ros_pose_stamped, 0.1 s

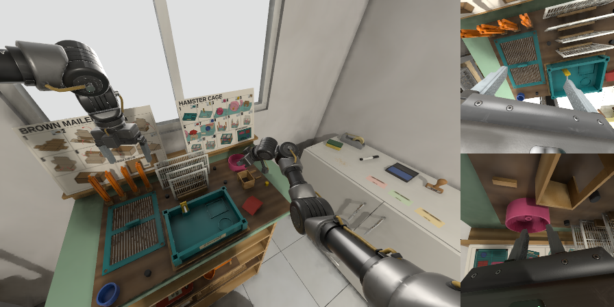R 744 -98 938, 51 41 -76, -72 69 -12, 34. L 553 308 1136, 0 0 -100, 0 -100 0, 110. Base. Camera 136 -5 1481, 78 -4 -63, -5 -100 0
right_pose: {position: {x: 0.7441, y: -0.0982, z: 0.9378}, orientation: {x: -0.385, y: 0.854, z: 0.085, w: 0.338}}
right_gripper: {position: 0.0338}
left_pose: {position: {x: 0.5534, y: 0.3077, z: 1.1361}, orientation: {x: 1.000, y: 0.000, z: 0.000, w: 0.000}}
left_gripper: {position: 0.1100}
base: {forward: 0.0000, left: 0.0000, turn_left: 0.000}

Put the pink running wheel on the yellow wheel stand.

right_pose: {position: {x: 0.7598, y: -0.1128, z: 0.9317}, orientation: {x: -0.324, y: 0.883, z: 0.108, w: 0.323}}
left_pose: {position: {x: 0.5533, y: 0.3076, z: 1.1362}, orientation: {x: 1.000, y: 0.000, z: 0.000, w: 0.000}}
base: {forward: 0.0001, left: 0.0000, turn_left: 0.000}
